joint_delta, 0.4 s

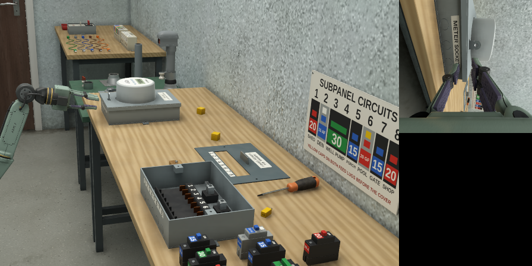R joints 18 22 -12 134 -11 -79 99, 797 -126 898, 92 -32 -21, 19 -7 98, 26. Torso joints 538. Base. Camera -62 -1856 1473, 59 73 -34, 79 -62 3

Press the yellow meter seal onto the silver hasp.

R493554507500511415495510 B500500500
